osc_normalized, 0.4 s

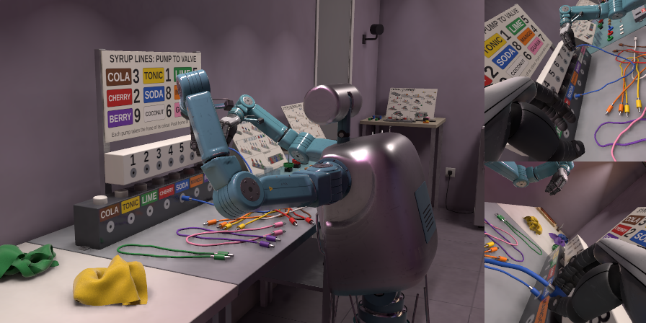R 626 -126 212, 7 43 -90, 0 90 43, 10, tips 16 34 124, 24 58 125, 8 59 125. L 426 371 289, 9 -17 -98, -57 80 -19, 25, tips 15 -27 125, 24 -67 125, 6 -67 126. Base. Camera -337 1628 520, 44 -88 -18, -89 -45 0

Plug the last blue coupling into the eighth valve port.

[0.085, -0.068, -0.095, -0.004, -0.020, 0.004, 1.00, 0.000, 0.000, 0.000, 0.000, 0.000, 0.000, 0.000, 0.000, 0.000, 0.000, 0.000, 0.000, 0.000, 0.000, 0.000, 0.49, 0.000, 0.000, 0.000, 0.000, 0.000, 0.000, 0.000, 0.000, 0.000, 0.000, 0.000, 0.000]
